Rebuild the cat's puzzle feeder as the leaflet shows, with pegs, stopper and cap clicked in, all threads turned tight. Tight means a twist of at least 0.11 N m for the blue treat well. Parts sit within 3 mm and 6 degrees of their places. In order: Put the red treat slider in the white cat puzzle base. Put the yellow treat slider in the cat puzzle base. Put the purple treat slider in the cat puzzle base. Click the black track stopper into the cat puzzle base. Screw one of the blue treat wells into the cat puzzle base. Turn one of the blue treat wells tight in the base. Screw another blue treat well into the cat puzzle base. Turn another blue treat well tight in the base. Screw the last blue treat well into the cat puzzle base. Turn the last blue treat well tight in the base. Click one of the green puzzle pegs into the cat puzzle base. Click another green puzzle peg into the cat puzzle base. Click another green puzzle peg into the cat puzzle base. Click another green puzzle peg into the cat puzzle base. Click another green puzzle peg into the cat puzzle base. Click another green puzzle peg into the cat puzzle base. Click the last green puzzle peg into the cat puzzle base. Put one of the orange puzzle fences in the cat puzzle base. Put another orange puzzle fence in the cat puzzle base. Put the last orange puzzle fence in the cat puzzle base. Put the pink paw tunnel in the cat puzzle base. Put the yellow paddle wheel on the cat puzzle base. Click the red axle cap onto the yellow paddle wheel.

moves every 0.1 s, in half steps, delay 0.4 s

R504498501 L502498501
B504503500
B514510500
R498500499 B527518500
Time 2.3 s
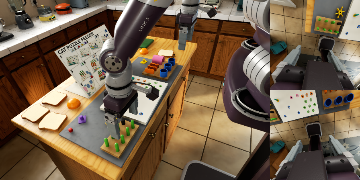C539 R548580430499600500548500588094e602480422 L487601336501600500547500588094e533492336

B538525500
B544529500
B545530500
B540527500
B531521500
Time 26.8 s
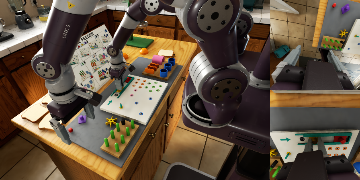C539 R470644442500600499529501596021e515535431 L452601333501600500548499588094e499492333

R506498506
R506498505
R503498503
hold
hold
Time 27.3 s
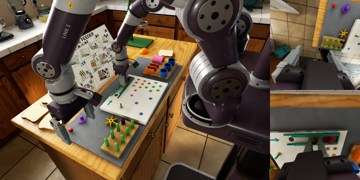C539 R474644450500600500529500596021e517534437 L452601333501600500547499588094e499492333

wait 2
R502486499 L497502511501498502497
R507472502501498502504 L491508524501494502490
R526458511500486500500 L481518546501488502500
R550454520500472500509 L472526565501482502490
R575468532500458500500 L464532580501480502500
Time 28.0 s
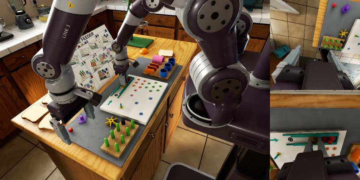C539 R474644451500600500529500596021e517534437 L452601333501600500548499588094e499492333

R593488538500448500506 L460534588500478500491
R600496540499442498500 L459536592500476500500
R602498540499440498507 L459536590501476502491
R602498540500440500500 L460536588502478501500
R602498540500442500507 L460536588503478503490
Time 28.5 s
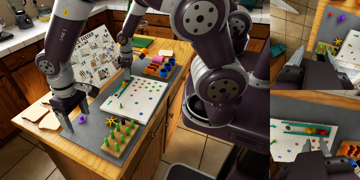C539 R483636454499600500511500599032e523523439 L445607346500600500536500593074e492498340

R602498538499442498500 L460538588503476503500
R602500538499442498506 L458540588502476501493
R595500536501446498500 L462550581501480502500
R583500531502452499500 L468564566501484502500
R556506520500466500500 L479576542502488501500
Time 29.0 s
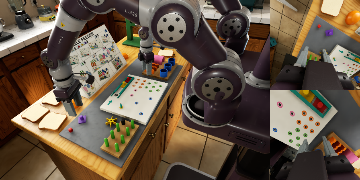C539 R510635464499600500458500591052e535514449 L434617370501600499515501599046e483512354

R530512510499484498500 L491578519
R513510502501494498500 L495560506503498503500
R506504500 L498536501
L501516498
R504500499500500500500 L501506498
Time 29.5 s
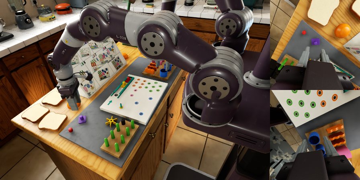C539 R532636473499600500422499563058e546512459 L426632390501600499498501600039e476533366

L502500499
hold
hold
L501498498
hold
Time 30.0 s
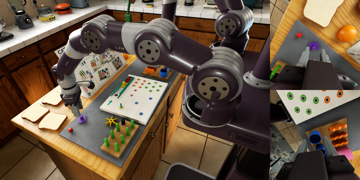C539 R534638473500600500420500561058e546513460 L425642391500600500497500600039e474541367

hold
R501498498 L503496497
hold
R501498498
hold
R501498498
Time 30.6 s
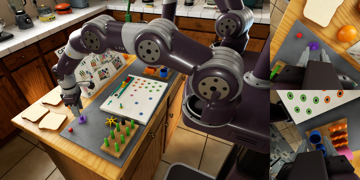C539 R534638473500600500421500561058e546513460 L425642391500600500497500600039e474541367

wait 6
L505508496500500500496
L506520494500500500493
L508532493
L508538493
L507530496
L503516497500500500468
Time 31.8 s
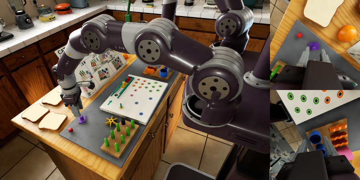C539 R534638473500600500420500561058e546513460 L425642390500600500497500600035e474541366

hold
hold
L502502499
L502500499
L502490499
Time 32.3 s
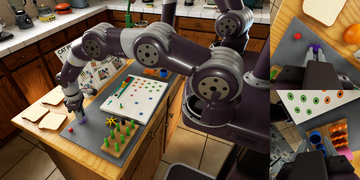C539 R533638473500600500420500561058e546513460 L427650389500600500497500600014e473546367

L504476499
L510454505500506500500
L524442516500512500500
L545452536500524500500
L565472555500538500500
L572488564500544500500
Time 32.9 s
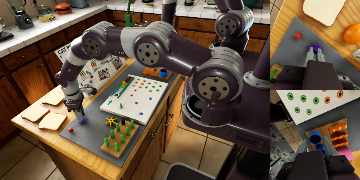C539 R533638473500600500420500561058e546513460 L427648389500600500497500600014e474544367

L574496565499544498500
L576498564499544498500
L576500564499544498500
L568498559500542500500
L560500551500536500500
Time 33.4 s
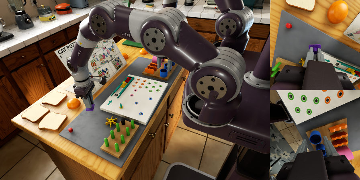C539 R534638473500600500421500561058e546513460 L439639400499600500523500597014e481532373

L542504533502524499500
L524510516501514498500
hold
L502500499
hold
